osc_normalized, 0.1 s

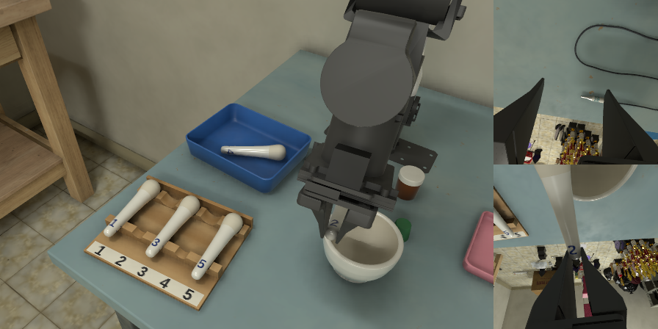R 407 -257 933, 40 5 -91, -16 99 -2, 13. L 398 293 909, -2 0 -100, -2 100 0, 75. Camera 692 -185 1278, -62 -40 -67, -56 83 2

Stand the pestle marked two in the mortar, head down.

[-0.009, 0.051, 0.003, 0.014, -0.023, -0.010, 0.77, 0.000, 0.000, 0.000, 0.000, 0.000, 0.000, -1.00]
